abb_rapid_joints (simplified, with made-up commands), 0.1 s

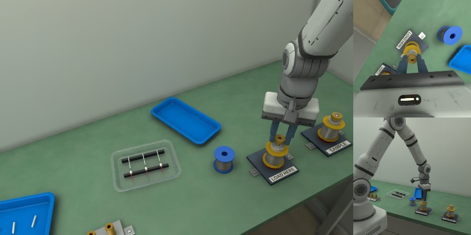R joints 19 30 120 0 30 -166, 489 -146 110, 0 0 -100, 54 84 0, 25. Torso joints 536. Base. Camera 113 195 608, 72 -16 -68, -26 -96 -5
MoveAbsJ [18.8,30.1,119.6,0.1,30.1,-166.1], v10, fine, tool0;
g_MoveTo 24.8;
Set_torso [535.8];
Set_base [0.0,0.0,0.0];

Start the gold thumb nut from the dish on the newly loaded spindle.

MoveAbsJ [18.8,31.0,119.6,0.2,29.2,-166.1], v50, fine, tool0;
g_MoveTo 16.9;
Set_base [0.2,0.0,0.0];
